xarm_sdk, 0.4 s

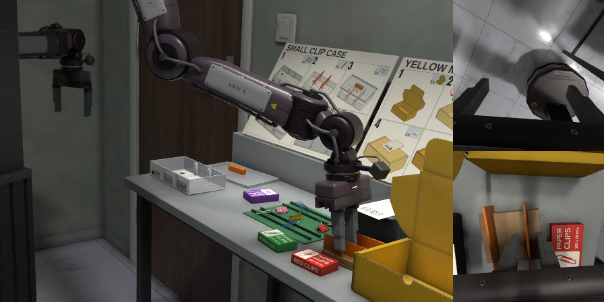R 131 -697 842, -5 -14 -99, -95 30 0, 25. L 432 278 932, 0 0 -100, 0 -100 0, 110. Base. Camera -912 -1031 1274, 84 48 -24, 50 -86 4
right.set_servo_cartesian([131.4, -696.5, 841.8, 179.7, -8.6, -107.5])
right.set_gripper_position(190)
left.set_servo_cartesian([431.6, 278.1, 932.2, -179.9, 0.1, 0.0])
left.set_gripper_position(850)
base.move(0.0, 0.0, 0.0)

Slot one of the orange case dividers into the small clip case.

right.set_servo_cartesian([132.2, -696.4, 841.6, 179.6, -8.5, -107.5])
right.set_gripper_position(0)
left.set_servo_cartesian([431.6, 278.2, 932.1, -180.0, 0.1, 0.0])
base.move(-0.1, -0.1, 0.0)
